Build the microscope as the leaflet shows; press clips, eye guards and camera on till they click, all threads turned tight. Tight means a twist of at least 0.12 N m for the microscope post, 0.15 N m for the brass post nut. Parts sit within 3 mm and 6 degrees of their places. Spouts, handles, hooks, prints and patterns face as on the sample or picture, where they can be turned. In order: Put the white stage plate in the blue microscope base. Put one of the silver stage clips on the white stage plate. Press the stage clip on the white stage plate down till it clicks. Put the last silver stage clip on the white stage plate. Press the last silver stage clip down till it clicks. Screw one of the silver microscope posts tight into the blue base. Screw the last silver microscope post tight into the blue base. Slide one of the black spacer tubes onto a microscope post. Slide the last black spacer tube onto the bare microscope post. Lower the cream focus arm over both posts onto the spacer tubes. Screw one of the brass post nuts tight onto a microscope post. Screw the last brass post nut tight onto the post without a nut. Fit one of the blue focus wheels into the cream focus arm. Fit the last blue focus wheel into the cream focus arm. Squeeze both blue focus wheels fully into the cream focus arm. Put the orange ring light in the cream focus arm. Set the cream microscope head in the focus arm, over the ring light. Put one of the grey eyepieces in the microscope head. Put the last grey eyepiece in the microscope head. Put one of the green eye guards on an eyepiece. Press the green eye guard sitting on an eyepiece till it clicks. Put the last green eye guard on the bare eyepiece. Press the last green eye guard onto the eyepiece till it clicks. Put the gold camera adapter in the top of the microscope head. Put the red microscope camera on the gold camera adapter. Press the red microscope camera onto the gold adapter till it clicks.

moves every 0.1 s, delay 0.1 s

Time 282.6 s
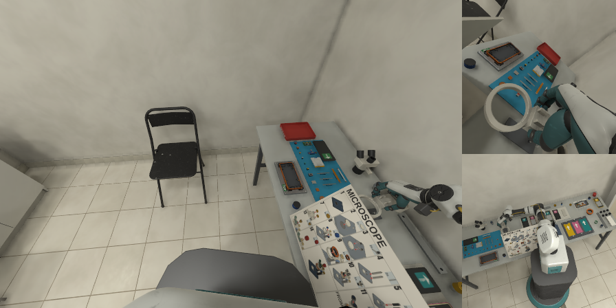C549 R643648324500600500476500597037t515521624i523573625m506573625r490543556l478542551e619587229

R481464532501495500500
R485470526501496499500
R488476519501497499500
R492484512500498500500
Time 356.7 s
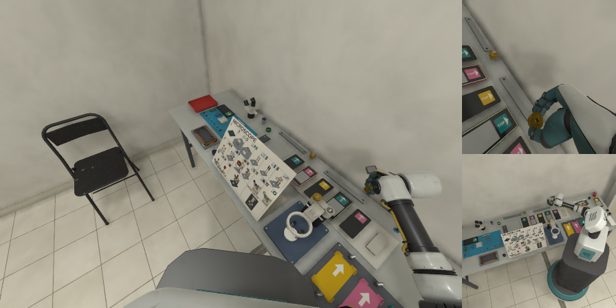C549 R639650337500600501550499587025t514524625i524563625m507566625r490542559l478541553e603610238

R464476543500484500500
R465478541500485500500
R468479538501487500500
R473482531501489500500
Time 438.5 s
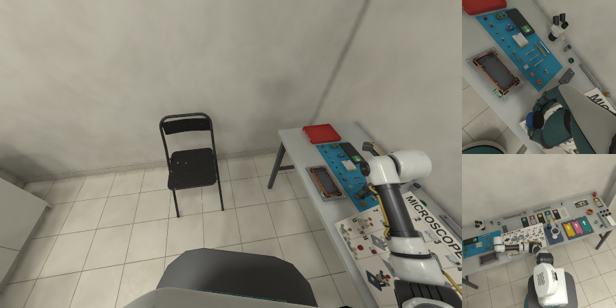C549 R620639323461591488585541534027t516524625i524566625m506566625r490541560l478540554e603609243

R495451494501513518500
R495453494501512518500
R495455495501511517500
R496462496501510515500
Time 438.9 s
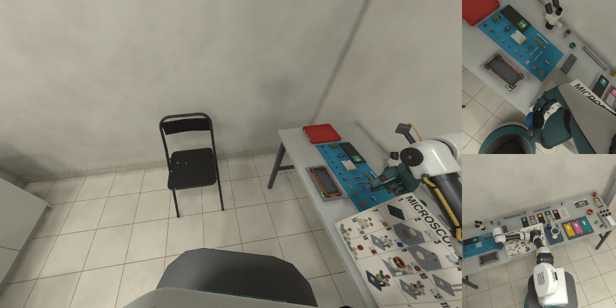C549 R618621321440580497578559522027t516524625i524566625m506566625r490541560l478540554e619588237

R496470498501508511500
R497481499501506507500
R498490500
hold
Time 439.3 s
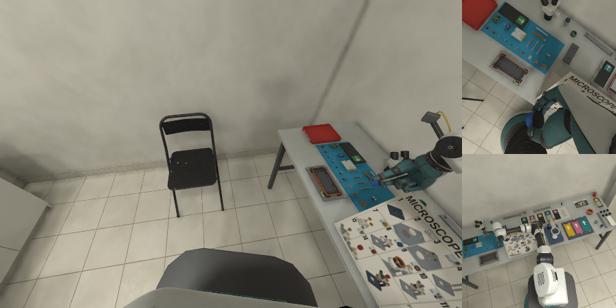C549 R616613320433574503573566517027t516524625i524566625m506566625r490541560l478540554e624576234

R500498501500500501500
hold
hold
hold
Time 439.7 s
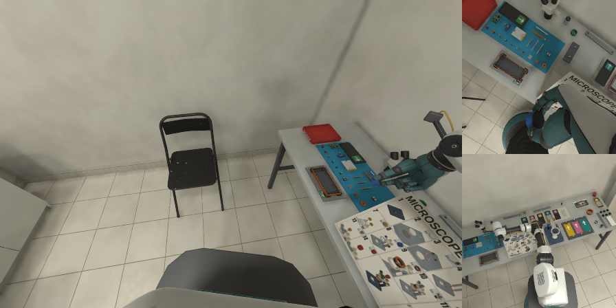C549 R617613320432573503572567516027t516524625i524566625m506566625r490541560l478540554e624575233

B499499499
B497497498
B495495496
B493493495
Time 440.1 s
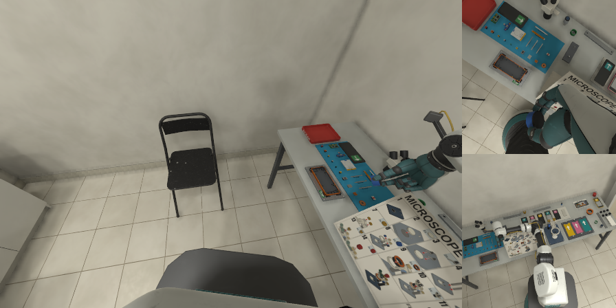C549 R617613320432573503572567516027t516524625i524566625m506566625r490541560l478540554e625575233

B490491493
B488489491
B486487490
B485485488
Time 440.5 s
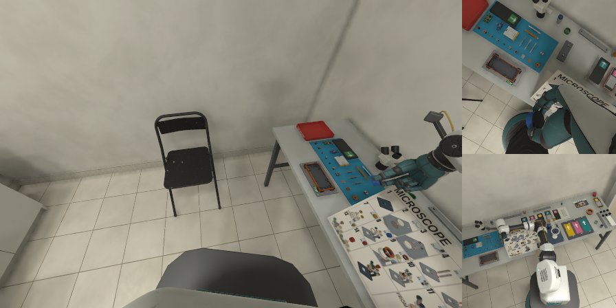C549 R617613320432573503572567516027t516524625i524566625m506566625r490541560l478540554e624575233

B483483487
B481481485
B479479484
B477478483
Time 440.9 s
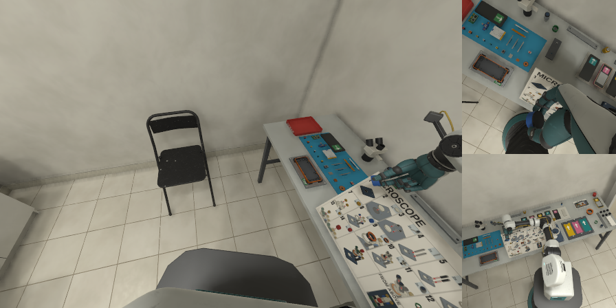C549 R617613320432573503572567516027t516524625i524566625m506566625r490541560l478540554e624575233

B475477482
B474475481
B473474480
B471472479
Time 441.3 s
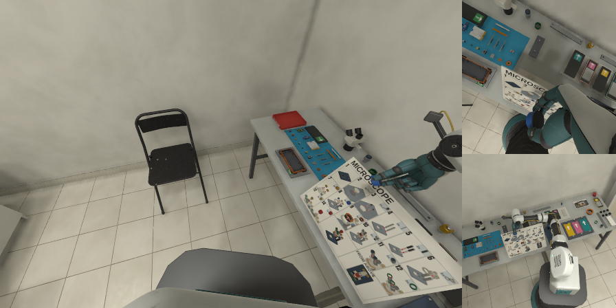C549 R617613320432573503572567516027t516524625i524566625m506566625r490541560l478540554e624575233

B470472478
B469471477
R498498499 B468470476
B468469475
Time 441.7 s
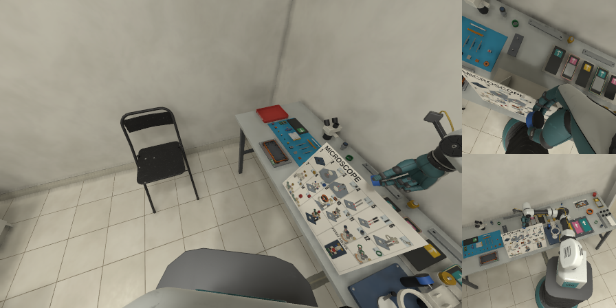C549 R617613320432573503572567516027t516524625i524566625m506566625r490541560l478540554e623575236

B467468475
B466468475
B465468475
B465467474
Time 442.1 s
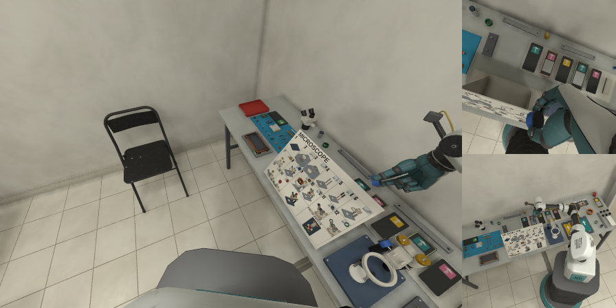C549 R616613320432573503572567516027t516524625i524566625m506566625r490541560l478540554e624575233

B466467474
B466467474
B466468475
B466468475
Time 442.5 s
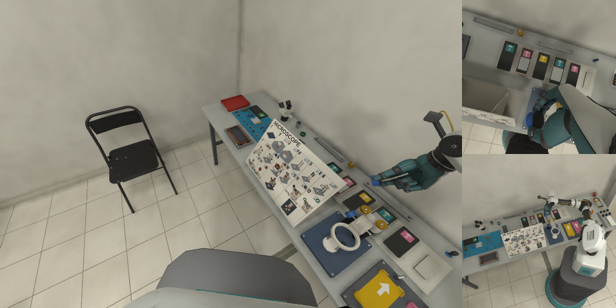C549 R616613320432573503572567516027t516524625i524566625m506566625r490541560l478540554e624575233

B467469475
B467469475
B467469476
B468470477
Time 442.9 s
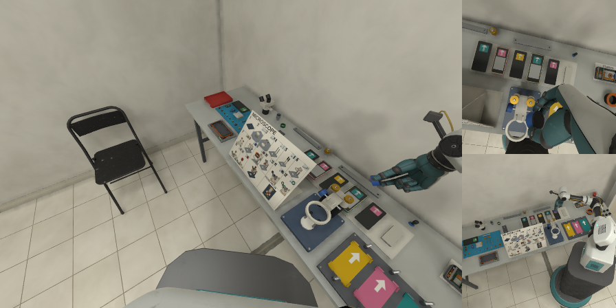C549 R616613320432573503572567516027t516524625i524566625m506566625r490541560l478540554e623575236

B470471478
B471472478
B472473479
B473475480
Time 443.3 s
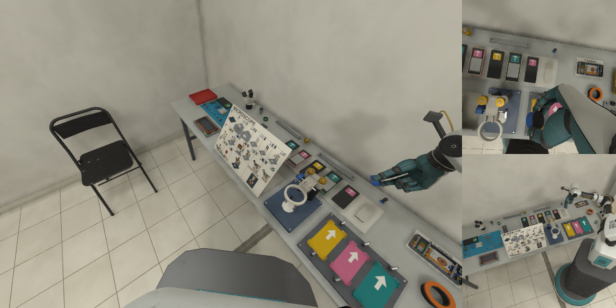C549 R616613320432573503572567516027t516524625i524566625m506566625r490541560l478540554e624575233

B475477482
B476477482
B479479483
B480481485
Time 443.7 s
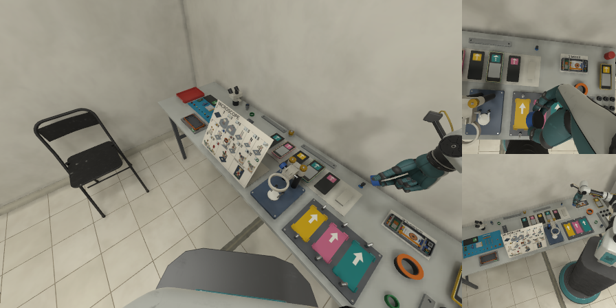C549 R616613320432573503572567517027t516524625i524566625m506566625r490541560l478540554e624575234

B482483487
B484484488
B486486489
B488488491
